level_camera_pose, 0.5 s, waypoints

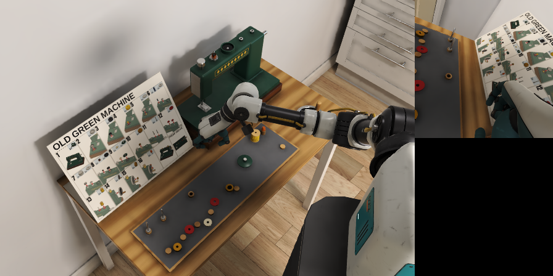R 17 1116 814, 1 100 -1, -98 0 -21, 26, tips 17 18 106, 16 75 107, 7 44 74, -10 40 66, -22 39 59. Base. Camera 1222, 0 80 61, 100 0 0
R504779454501600499402500479026t500500500i500500500m500500500r500500500l500500500 B500500500

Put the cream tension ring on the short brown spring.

R502789405500600500424500435026l500500499
